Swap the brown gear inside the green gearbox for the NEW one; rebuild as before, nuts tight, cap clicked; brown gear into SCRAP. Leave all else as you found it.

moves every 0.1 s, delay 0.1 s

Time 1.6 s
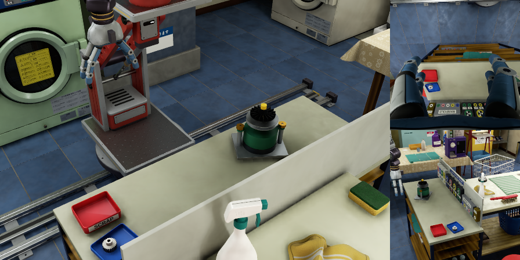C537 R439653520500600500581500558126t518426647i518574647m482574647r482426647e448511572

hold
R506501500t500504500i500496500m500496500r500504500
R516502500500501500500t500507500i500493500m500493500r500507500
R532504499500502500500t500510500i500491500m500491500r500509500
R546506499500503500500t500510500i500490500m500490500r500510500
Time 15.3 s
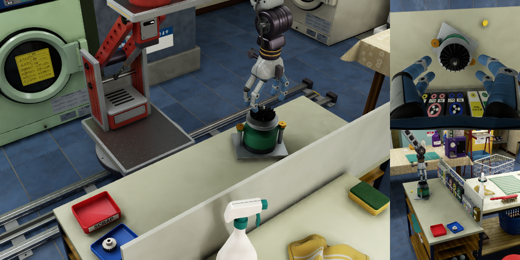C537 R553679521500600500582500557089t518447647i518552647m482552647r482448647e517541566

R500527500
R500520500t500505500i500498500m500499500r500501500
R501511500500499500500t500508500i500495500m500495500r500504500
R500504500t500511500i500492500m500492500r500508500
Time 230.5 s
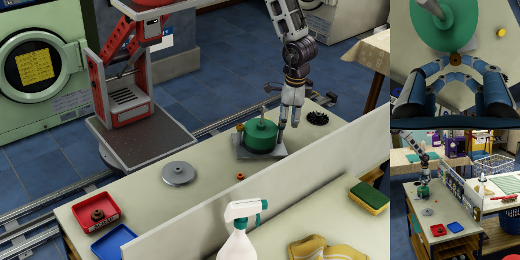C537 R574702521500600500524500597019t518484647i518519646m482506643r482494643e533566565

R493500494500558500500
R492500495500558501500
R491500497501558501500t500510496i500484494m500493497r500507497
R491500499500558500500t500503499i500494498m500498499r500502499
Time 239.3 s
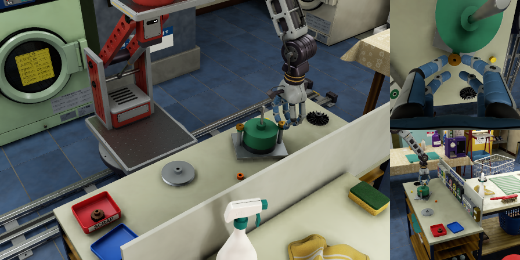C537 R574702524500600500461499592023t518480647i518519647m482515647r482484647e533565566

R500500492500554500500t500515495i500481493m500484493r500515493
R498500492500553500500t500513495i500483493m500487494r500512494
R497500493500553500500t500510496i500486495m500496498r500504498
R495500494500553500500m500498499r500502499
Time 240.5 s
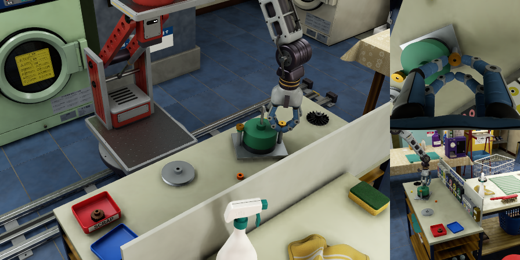C537 R569702518500600500597500476023t518481647i518520646m482507643r482491643e530566563

R507500500500458500500t500497500i500503500m500503500r500497500
R508500501500448500500t500496500i500504500m500504500r500496500
R508500502500446500500t500498500i500503500m500505501r500495501
R507500504500447500500i500501500m500510502r500492502
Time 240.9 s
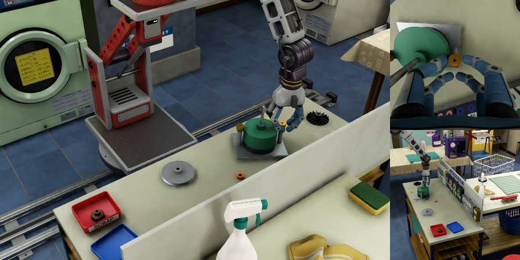C537 R571702518500600500597500525029t518478647i518522646m482509643r482489643e531566564

R507500505500447499500m500510503r500492503
R505500506500447499500i500499500m500509502r500493502
R503500507500447500500m500506502r500495502
R502500508500446500500
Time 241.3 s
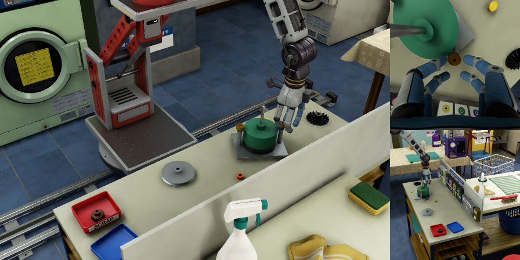C537 R574702520500600500551499586030t518477647i518523646m482519646r482481646e532567565

R501500508500446500500t501503500i500499500m500500501r500500501
R500500508499447500500t501506500i500496500m500495500r500505500
R499500508499451500500t500506500i500496500
R498500505500469500500t500501500i500495500m500495500r500505500
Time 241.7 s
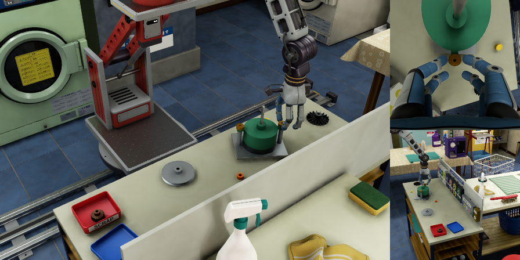C537 R574702523500600500474500597026t519480647i518522646m482521647r482479647e533565566

R499500501501492500500i500495500m500496500r500504500
R501500497501521500500t500505498i500497499m500498499r500503499
R502500493500542500500t500511496i500491496m500491496r500509496
R502500492500552500500t500516494i500484493m500485493r500515493
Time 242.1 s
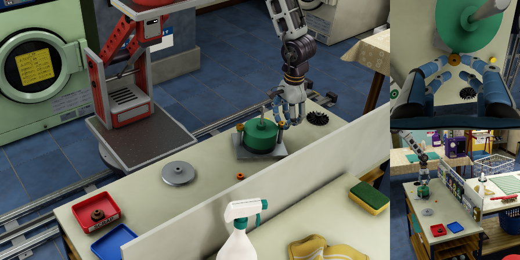C537 R574702524500600501461499592022t519480647i518518647m482516646r482485646e533565566

R500500492500553500500t500516494i500481492m500484493r500516493
R498500493500553500500i500481492
R497499493500554500500m500492497r500508497
R496499494500554500500
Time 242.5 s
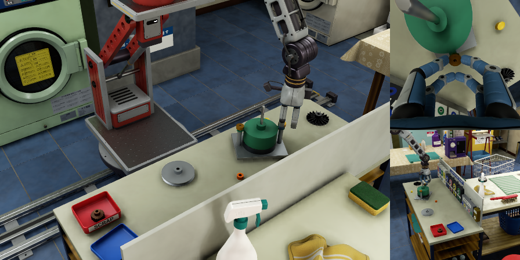C537 R574702521500600500536500593019t519483647i518518646m482506642r482494642e533566565

R494500495500553500500
R493500496501553500500
R493499497501554500500t500512496i500485495m500494497r500506497
R492499499500554501500t500504499i500495499m500498499r500502499
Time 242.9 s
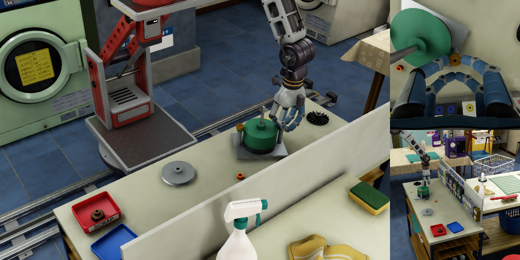C537 R572702518500600500591500541019t519483647i518518646m482506643r482494643e531567564

R493500500500550501500t500499500i500501500m500501500r500499500
R496500500500531500500
R499500500500507500500t500499500m500501500r500499500
R503500500500479500500i500501500m500501500r500499500
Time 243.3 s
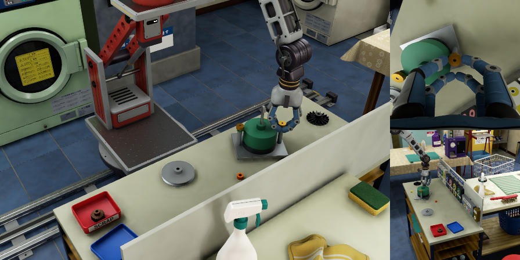C537 R569702518500600500597500476023t519480647i518520646m482508643r482493643e530566563

R507500500500458500500t500498500i500503500m500503500r500497500
R508500501500449500500t500496499i500505499m500509501r500491501
R508500502500447500500i500504500m500511502r500488502
R507500504500447500500t500499500m500510503r500489503
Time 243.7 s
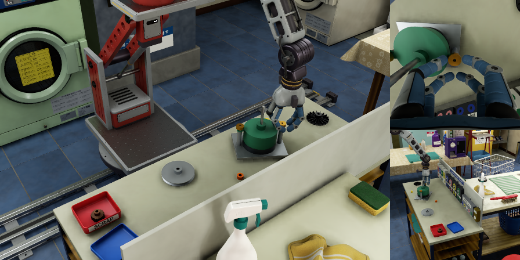C537 R571702518500600500597500525028t519478647i518522646m482511643r482490643e531566564

R506500505500447500500i500500501m500507502
R505500506500447500500i500499500r500496501
R504500507500446499500i500498500m500503501r500498501
R502500508500446499500
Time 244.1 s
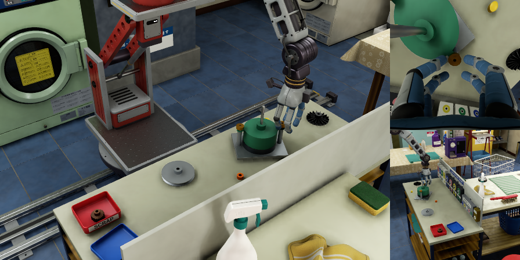C537 R574702520500600500551500586031t519477647i518524646m482521646r482479646e532567565

R501500508500447500500t500503500m500500501r500501501
R500500508500447500500t500506499i500496500m500496500r500505500
R498500507500450500500t500506500i500496500m500495500
R498500504500468500500t500501500i500496500m500495500r500506500
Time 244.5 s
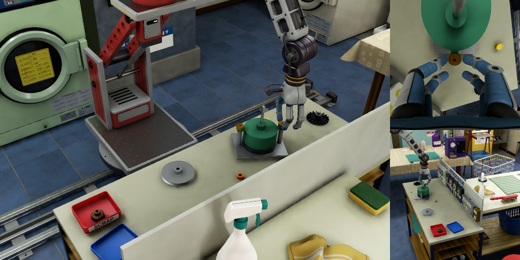C537 R574702523500600500475500597026t519480647i518522646m482522647r482479647e533565566

Ri500496500m500495500
R500500501t500504499i500497499m500497499r500503499
Rt500510497i500490497m500491497r500509496
Rt500515494i500483493m500485493r500516492
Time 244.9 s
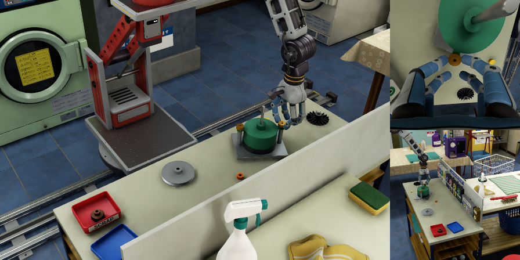C537 R574702525500600500449500586022t519481647i518519647m482516646r482485647e533565567

R500500500t500516494i500481493m500484493r500516493
R500500499500504500500t500516493i500480492
R501500497500523500500t500516494
R502500494500542500500
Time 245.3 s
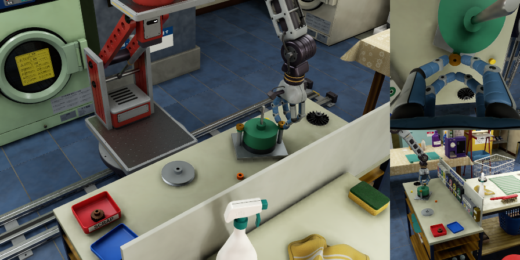C537 R574702524500600500450500587019t519483647i518518646m482507642r482495642e533565567

R501500493500551500500
R500500492500553500500
R498500492500554501500
R497500493501554501500
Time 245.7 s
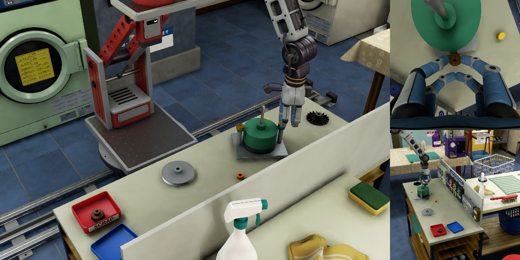C537 R574702521500600500517500599019t519483647i518518646m482507642r482495642e533566565

R495500494500553500500
R494499495500553500500
R493499496500554500500
R493500497500554500500t500512496i500485495m500494498r500506498
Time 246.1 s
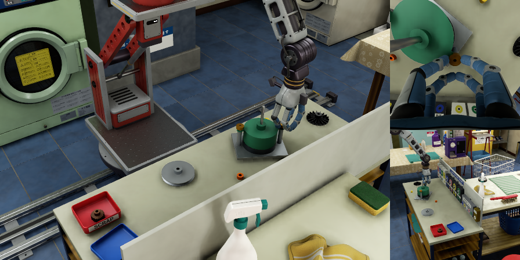C537 R572702519500600500582500558019t519483647i518518646m482507642r482495642e532567564

R492500499500553500500t500504498i500495498m500498499r500502499
R493500500500550500500t500499500i500501500m500500499r500499500
R496500500500531500500m500501500
R499500500500507500500r500499500
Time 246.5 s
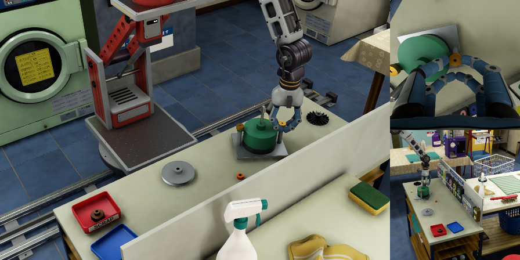C537 R569702518500600500599500484022t519482647i518519646m482508643r482494642e530566563

R503500500500480500500t500500499i500501500m500501500r500499500
R507500500500459500500t500497500i500503500m500503500r500497500
R508500501500448500500t500495500i500506500m500508502r500491502
R508500502500446500500t500495500i500505500m500511503r500488503
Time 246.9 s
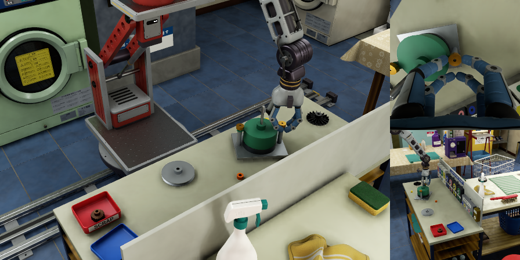C537 R570702518500600500600500505025t519480647i518521646m482509643r482492643e530566563

R507500504500447500500t500499500i500502500m500510503r500489503
R506500505500447500500i500499500m500507502r500492502
R505500506500447500500i500498500m500504501
R504500507500446500500r500497501
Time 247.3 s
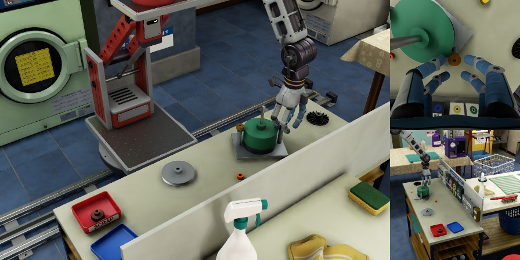C537 R573702519500600500567500575032t519476647i518525646m482520646r482480646e532567564

R502500508500446500500
R501500508500447500500t500503499i500499500m500499500r500501500
R500500508500447499500t500506499i500495500m500496500r500505500
R498500508500450499500t500506500
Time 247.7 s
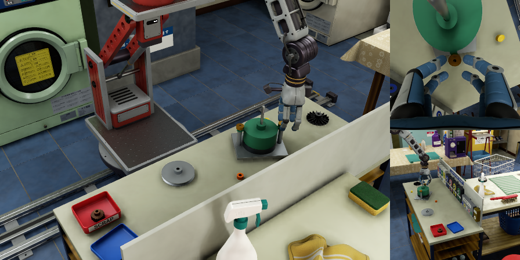C537 R574702523500600500494500600030t519477647i518523646m482522646r482478647e533566566

R498500505500469500500i500495500m500496500r500505500
R500500501500493500500t500499500i500495500m500496500r500505500
R501500497500521500500t499503499i500496499m500497499r500503499
R502500494500542500500t499509496i500489496m500491496r500509496
